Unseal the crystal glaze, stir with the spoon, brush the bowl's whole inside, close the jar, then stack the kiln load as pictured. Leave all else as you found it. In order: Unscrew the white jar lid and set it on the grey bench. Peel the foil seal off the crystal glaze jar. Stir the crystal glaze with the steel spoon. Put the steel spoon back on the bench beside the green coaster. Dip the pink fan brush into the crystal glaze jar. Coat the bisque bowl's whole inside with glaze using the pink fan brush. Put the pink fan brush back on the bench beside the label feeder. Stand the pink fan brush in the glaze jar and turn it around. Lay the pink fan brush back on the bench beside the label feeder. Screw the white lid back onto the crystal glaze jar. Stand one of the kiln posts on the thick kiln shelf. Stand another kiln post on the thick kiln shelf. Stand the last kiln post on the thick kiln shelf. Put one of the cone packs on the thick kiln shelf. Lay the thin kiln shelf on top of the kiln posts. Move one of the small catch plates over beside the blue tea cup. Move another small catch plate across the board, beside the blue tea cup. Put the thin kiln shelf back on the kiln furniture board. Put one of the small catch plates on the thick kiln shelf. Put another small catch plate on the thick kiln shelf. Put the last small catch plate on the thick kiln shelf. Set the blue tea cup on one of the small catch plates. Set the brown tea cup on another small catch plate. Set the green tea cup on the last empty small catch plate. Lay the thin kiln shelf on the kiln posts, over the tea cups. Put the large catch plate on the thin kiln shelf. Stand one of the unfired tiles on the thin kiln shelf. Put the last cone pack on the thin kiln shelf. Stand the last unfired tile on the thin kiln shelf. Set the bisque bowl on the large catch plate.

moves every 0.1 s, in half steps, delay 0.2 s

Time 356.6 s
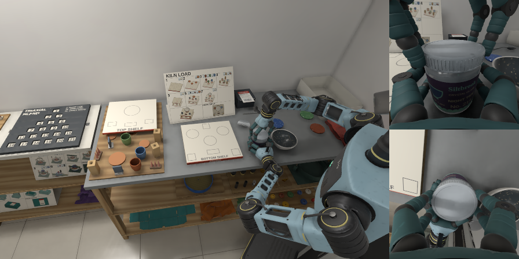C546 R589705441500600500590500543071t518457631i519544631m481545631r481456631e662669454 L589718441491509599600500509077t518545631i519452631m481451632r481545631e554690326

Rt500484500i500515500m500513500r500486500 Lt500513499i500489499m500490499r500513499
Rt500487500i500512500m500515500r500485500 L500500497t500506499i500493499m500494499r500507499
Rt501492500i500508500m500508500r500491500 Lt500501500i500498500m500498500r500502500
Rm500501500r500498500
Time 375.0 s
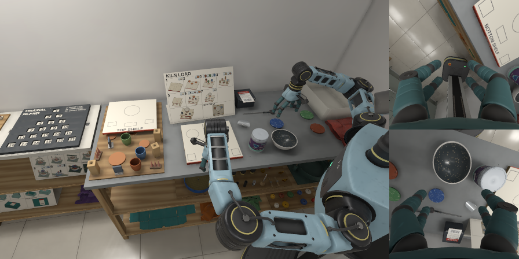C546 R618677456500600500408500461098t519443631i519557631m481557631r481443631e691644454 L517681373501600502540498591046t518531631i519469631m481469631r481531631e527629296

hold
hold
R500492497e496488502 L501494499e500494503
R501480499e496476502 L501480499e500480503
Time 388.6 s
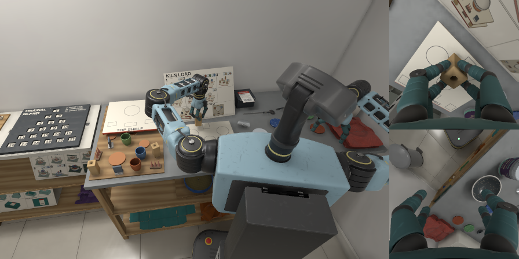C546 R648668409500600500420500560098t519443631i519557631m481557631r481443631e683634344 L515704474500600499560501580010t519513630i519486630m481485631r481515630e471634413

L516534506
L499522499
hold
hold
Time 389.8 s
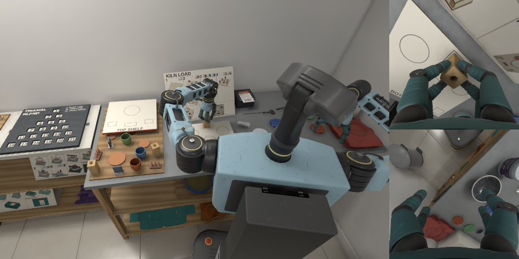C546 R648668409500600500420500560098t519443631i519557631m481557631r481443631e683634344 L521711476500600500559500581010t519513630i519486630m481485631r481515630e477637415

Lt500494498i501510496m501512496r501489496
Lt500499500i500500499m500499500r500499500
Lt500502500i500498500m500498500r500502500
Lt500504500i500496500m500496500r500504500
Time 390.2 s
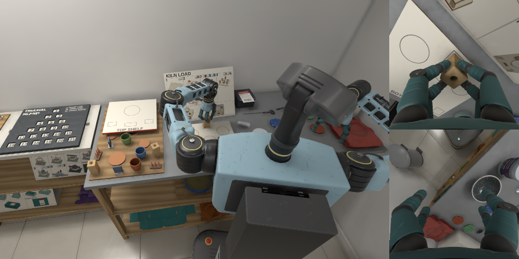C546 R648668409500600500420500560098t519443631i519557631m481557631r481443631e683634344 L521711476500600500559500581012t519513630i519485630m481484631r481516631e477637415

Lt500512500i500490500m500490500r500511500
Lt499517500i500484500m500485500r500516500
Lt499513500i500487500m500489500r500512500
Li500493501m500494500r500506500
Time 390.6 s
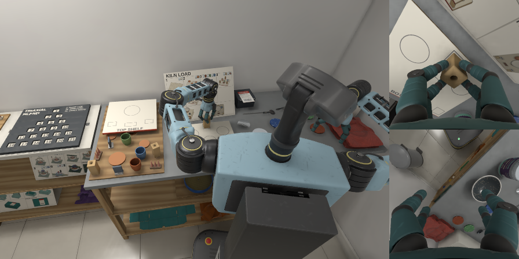C546 R648668409500600500420500560098t519443631i519557631m481557631r481443631e683634344 L521711476500600500559500581025t519521630i519479631m481478631r481522631e477637415

Lt500501501m500499500r500501500
hold
L497492497
L497478497
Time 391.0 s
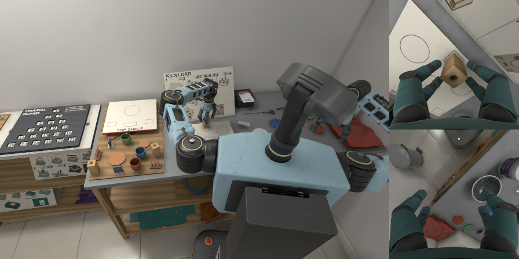C546 R648668409500600500420500560098t519443631i519557631m481557631r481443631e683634344 L521711476500600500559500581045t518530631i519469631m481470631r481530631e477637415

L499458499
L500440497
L500442497
L497464497
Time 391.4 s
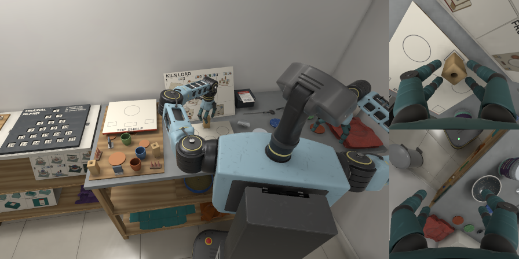C546 R648668409500600500420500560098t519443631i519557631m481557631r481443631e683634344 L521706476500600500559500581044t519530631i519470632m481470631r481530631e476635415

hold
hold
hold
hold
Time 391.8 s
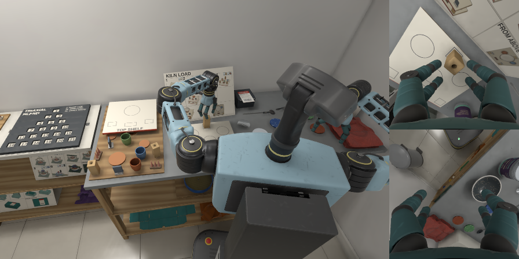C546 R648668409500600500420500560098t519443631i519557631m481557631r481443631e683634344 L520700476500600500559500581044t519530631i519470632m481470631r481530631e476633414

hold
hold
hold
hold
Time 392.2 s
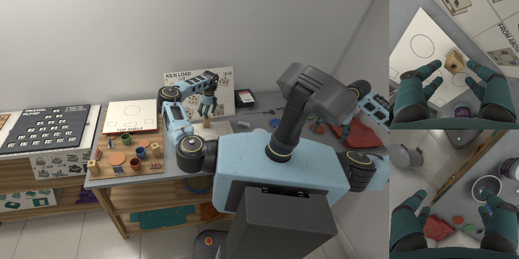C546 R648668409500600500420500560098t519443631i519557631m481557631r481443631e683634344 L521700476500600500559500581044t519530631i519470632m481470631r481530631e476633414

hold
hold
hold
hold
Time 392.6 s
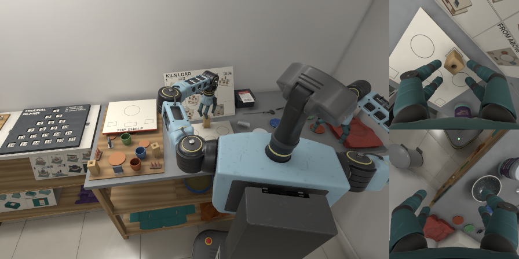C546 R648668409500600500420500560098t519443631i519557631m481557631r481443631e683634344 L521700476500600500559500581044t519530631i519470632m481470631r481530631e476633414

L463484469500496500500t500501500i500499500m500499500r500501500
L426472442500490500500
L398470422500486500500
L389478414500484500500
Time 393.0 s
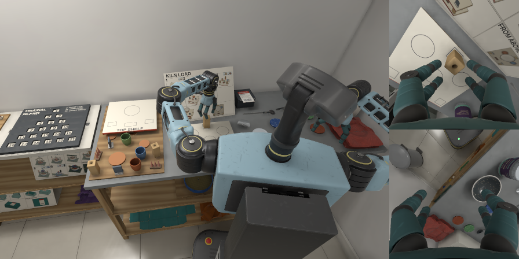C546 R649669410500600500420500560098t519443631i519557631m481557631r481443631e683634344 L517699474500600500558500582045t519530631i519469632m481470631r481530631e468631411

L390486413497484500500
L392490414497482500500
L392494414497482500500
L390496413497482500500
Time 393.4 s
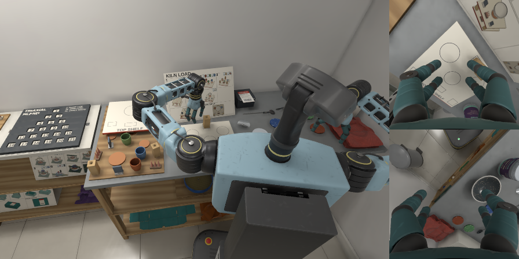C546 R648668409500600500420500560098t519443631i519557631m481557631r481443631e683634344 L496695457500600502548499587046t519531631i519469632m481469631r481531631e448630397

L390498413497482500500
L390500413497482500500
L389502414497482500500
L391506415497484500500e465520383
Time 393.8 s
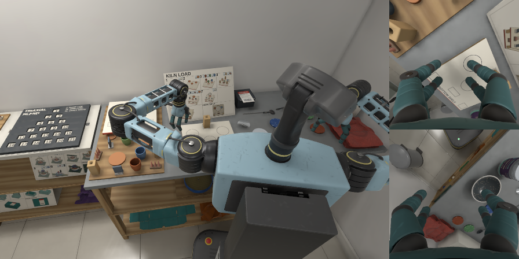C546 R648668409500600500420500560098t519443631i519557631m481557631r481443631e683634344 L476695442501600502538498592046t519531631i519469632m481469631r481531631e435632376

L392510414497484500500e477524382
L399516418497486503500e487526389
L430512443
L467506471
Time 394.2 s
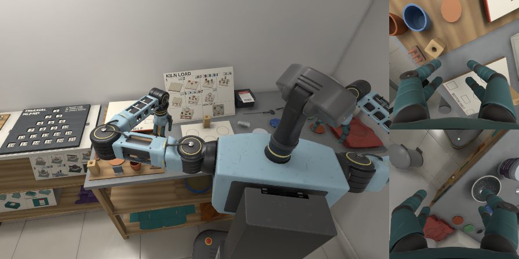C546 R648668409500600500420500560098t519443631i519557631m481557631r481443631e683635345 L457696427501600501529499596046t519531631i519469632m481469631r481531631e430636355

hold
L499500499
hold
hold
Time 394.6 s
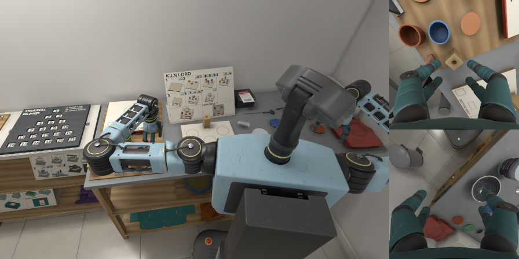C546 R648668409500600500420500560098t519443631i519557631m481557631r481443631e683635345 L453697424500600500528500596046t519531631i519469632m481469631r481531631e429637351

hold
hold
hold
hold
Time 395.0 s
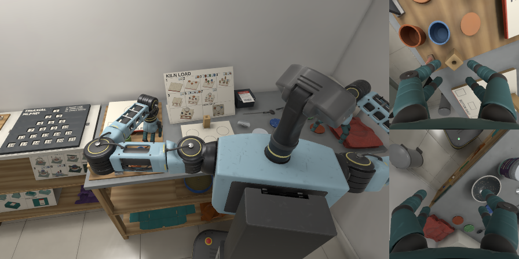C546 R648668409500600500420500560098t519443631i519557631m481557631r481443631e683635345 L453697423500600500528500596046t519531631i519469632m481469631r481531631e429637350

hold
hold
L498522496
L496546496501498499500
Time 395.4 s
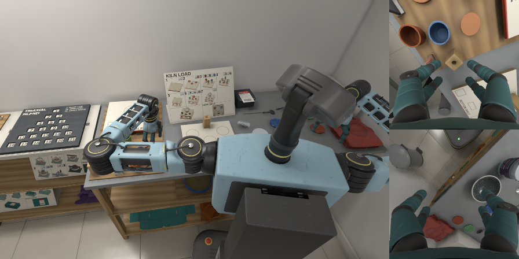C546 R648668409500600500420500560098t519443631i519557631m481557631r481443631e683635345 L453697423500600500528500596046t519531631i519469632m481469631r481531631e429637350

L496564496
L497564497
L499554499500500500500
L500540497
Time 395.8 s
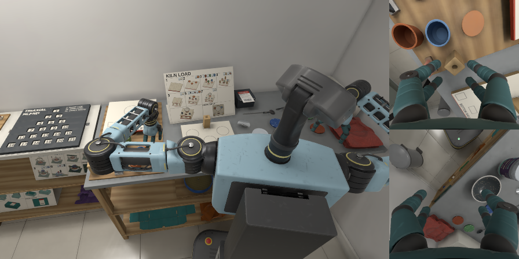C546 R648668409500600500420500560098t519443631i519557631m481557631r481443631e683635345 L452706423500600500527500596046t519531631i519469632m481469631r481531631e429637351

L500524497
hold
hold
hold
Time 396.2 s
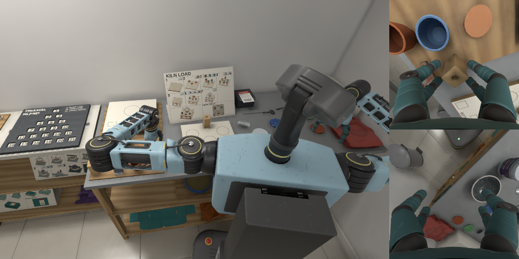C546 R648668409500600500420500560098t519443631i519557631m481557631r481443631e683635345 L452713423500600500527500596046t519531631i519469632m481469631r481531631e430636353

hold
hold
L501498499
hold
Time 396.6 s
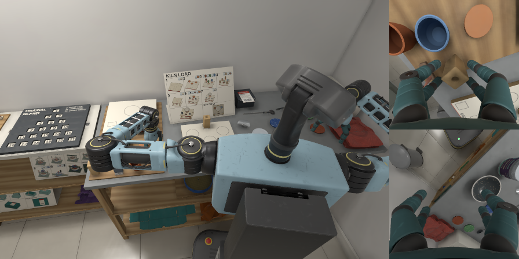C546 R648668409500600500420500560098t519443631i519557631m481557631r481443631e683635345 L452713423500600500527500596046t519531631i519469632m481469631r481531631e430636353

hold
L501500499t500495500i500506500m500505500r500495500
hold
Lt500494500m500505500r500495500
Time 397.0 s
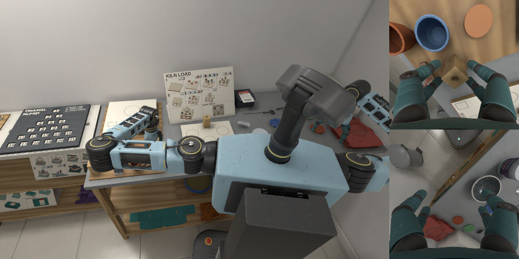C546 R648668409500600500420500560098t519443631i519557631m481557631r481443631e683635345 L452713423500600500527500596045t519530631i519469632m481469631r481531631e430636353

Lt500494500i500506500m500505500r500495500
Lt500494500i500506500m500505500r500495500
Lt500494500i500506500m500505500r500495500
Lt500494500i500506500m500505500r500495500
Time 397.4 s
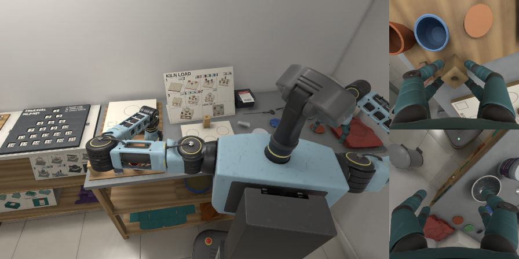C546 R648668409500600500420500560098t519443631i519557631m481557631r481443631e683635345 L452713423500600500527500596032t519524631i519476632m481475631r481525631e430636353

Lt500494500i500506500m500505500r500495500
Lt500494500i500506500m500505500r500495500
Lt500494500i500506500m500505500r500498500
Lt500499500i500506500m500505500r500501500
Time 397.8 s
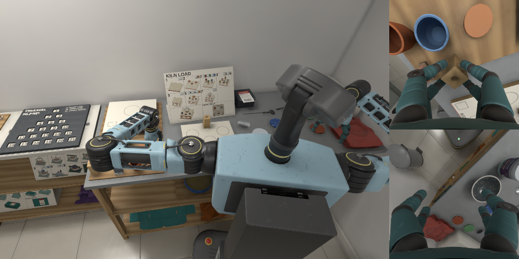C546 R648668409500600500420500560098t519443631i519557631m481557631r481443631e683635345 L452713423500600500527500596018t519516632i519482632m481480631r481520631e430636353

Lt500498499i500502499m500501499r500499499
Lt500493497i500510496m500509497r500489497
Lt500486494i500517492m500517493r500480493
Lt500483493i500523489m500523490r500476490
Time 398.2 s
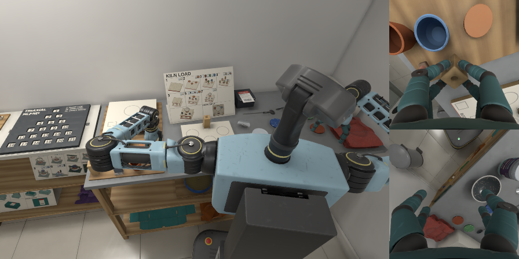C546 R648668409500600500420500560098t519443631i519557631m481557631r481443631e683635345 L452713423500600500527500596013t519515632i519486632m481482631r481520631e430636353

Lt500485493i500522489m500523489
L500492497t500489495i500519491m500520491r500482492
L500484497t499489495
L501468499t499492497i500515493m500516494r500485494
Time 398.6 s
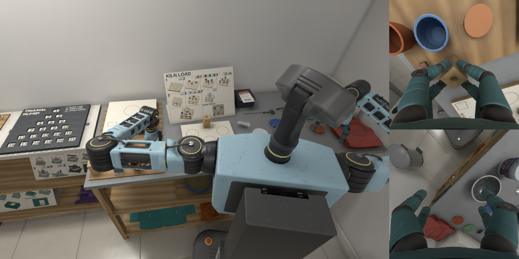C546 R648668409500600500420500560098t519443631i519557631m481557631r481443631e683635345 L452713423500600500527500596008t519511630i519487631m481484631r481516631e430636353

L501450499
L501448499
L501466499t499490496i500518492m500519492r500483493
L500486497t499488495i500520491m500521491r500481492
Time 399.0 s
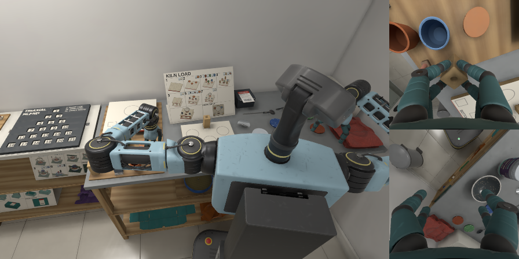C546 R648668409500600500420500560098t519443631i519557631m481557631r481443631e683635345 L452706423500600500527500596008t519512631i519487631m481483631r481516631e429636351

Lt499487494i500522489m500523489r500478490
L500498497
hold
hold
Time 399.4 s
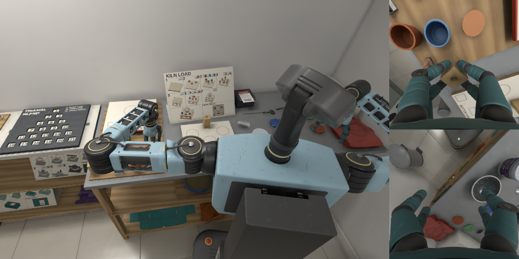C546 R648668409500600500420500560098t519443631i519557631m481557631r481443631e683635345 L452704423500600500527500596008t519511630i519488631m481484631r481516631e429636351

hold
hold
L548490500500504500500
L595484502500506500500
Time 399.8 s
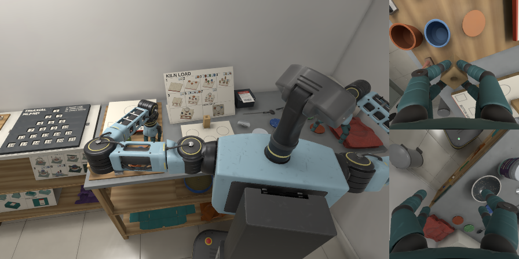C546 R648668409500600500420500560098t519443631i519557631m481557631r481443631e683635345 L452704423500600500527500596007t519511630i519488631m481484631r481516631e429636351

L629484503500510500500
L636486504500512500500
L638490505500514500500
Re501500501 L638494502501516499500e527486599
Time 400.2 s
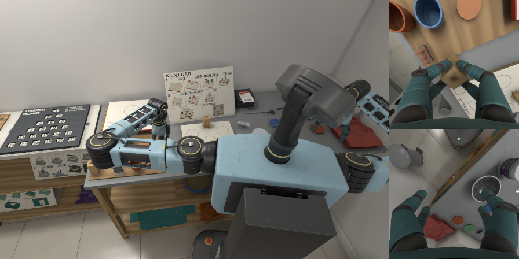C546 R648668409500600500420500560098t519443631i519557631m481557631r481443631e683635345 L468702424500600500531500595007t519511630i519488631m481484631r481516631e430635361

Re501500501 L636496501501516499500e537482606
L636496501500514497500e549480611
L635498503500514497500e564482614
Re500500503 L636498504500514497500
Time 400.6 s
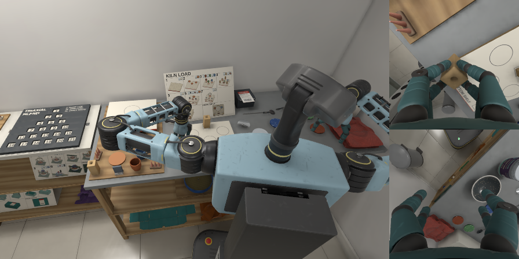C546 R648668409500600500420500560098t519443631i519557631m481557631r481443631e683635345 L493701425499600500540500592007t519511630i519488631m481484631r481516631e436632380

L636498504501514499500
L636500504501514499500
L638502502500514497500
L638504502500514497500
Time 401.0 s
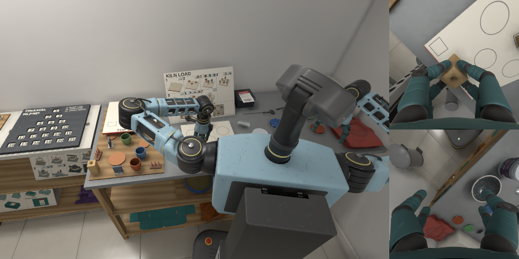C546 R648668409500600500420500560098t519443631i519557631m481557631r481443631e683635345 L518702426499600500548500588007t519511630i519488631m481484631r481516631e451629400

L638506502501514499500
L635510503501514499500
L620522500500512497500
L599532500501508496500
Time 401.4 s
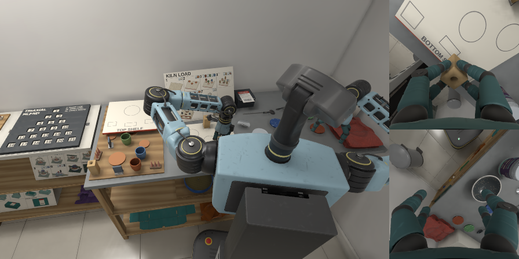C546 R648668409500600500420500560098t519443631i519557631m481557631r481443631e683635344 L542703427499600500555501583007t519511630i519488631m481484631r481516631e473630413

L561538501
L527536500503502497500
hold
L499510499
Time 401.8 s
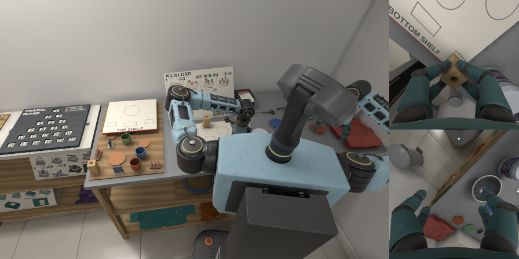C546 R649669409500600500420500560098t519443631i519557631m481557631r481443631e683635344 L559710427499600500559501581007t519511630i519488631m481484631r481516631e486634417

hold
hold
hold
hold
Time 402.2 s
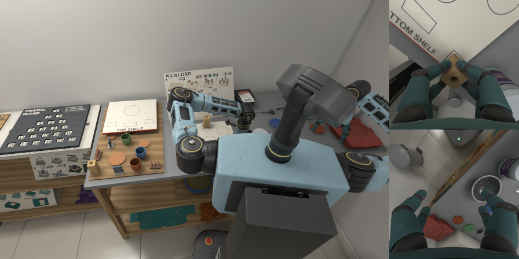C546 R648668409500600500420500560098t519443631i519557631m481557631r481443631e683635344 L559711427500600500559500581007t519511630i519488631m481484631r481516631e486635417

hold
L496498499
L493498499
hold
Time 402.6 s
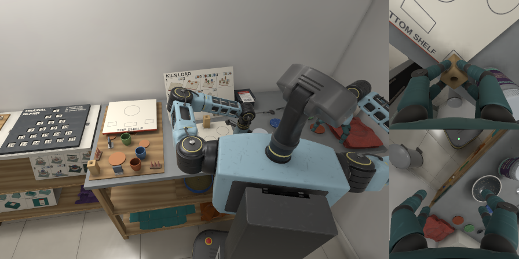C546 R648668409500600500420500560098t519443631i519557631m481557631r481443631e683635344 L559711428500600500559500581007t519511630i519488631m481484631r481516631e486635417

Lt499488495i501521489m501523489r501478490
L499498499i501521489m501523489r501478490
Li501521489m501523489r501478490
Li501521489m501523489r501478490
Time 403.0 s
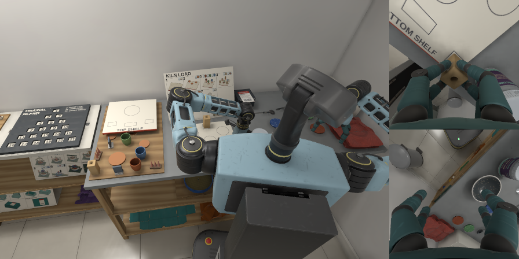C546 R648668409500600500420500560098t519443631i519557631m481557631r481443631e683635344 L558711428500600500559500581007t519511630i519488631m481484631r481516631e485635417

Lt499494498i501511496m501512496r501489496
Lt500499500i500499500m500499500r500499500
Lt500502500i500498500m500498500r500502500
Lt500504500i500496500m500496500r500504500
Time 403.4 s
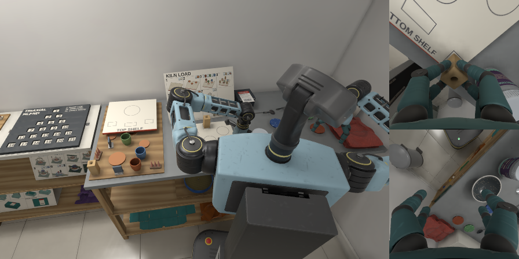C546 R648668409500600500420500560098t519443631i519557631m481557631r481443631e683635344 L559711428500600500559500581008t519512631i519487631m481484631r481517631e485635417

Lt500512500i500489500m500490500r500511500
Lt499519499i500482499m500484499r500517499
Lt499515500m500487500r500512500
Lt499508500i500492500m500495500r500504500
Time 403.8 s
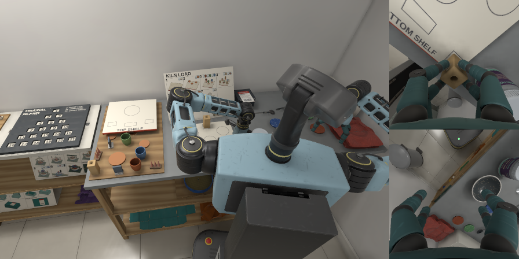C546 R648668409500600500420500560098t519443631i519557631m481557631r481443631e683635344 L559711428500600500559500581029t519523631i519477631m481474631r481526631e485635417

Lt500501500m500501500
Lt500499500i500501500
L497492497i500501500
L497478497
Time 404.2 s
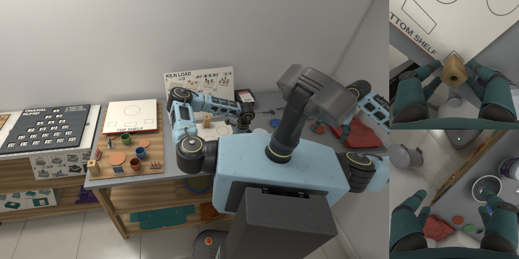C546 R648668409500600500420500560098t519443631i519557631m481557631r481443631e683635344 L559711428500600500559500581046t518531631i519469631m481469631r481531631e485635417

L499458499
L499440499
L497444497
L497464497
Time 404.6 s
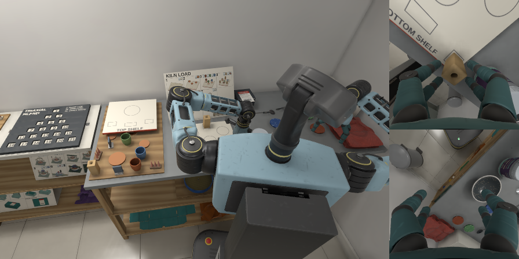C546 R648668409500600500420500560098t519443631i519557631m481557631r481443631e683635344 L559705428500600500559499581044t518530631i519470631m481470631r481530631e484632417

hold
hold
hold
hold
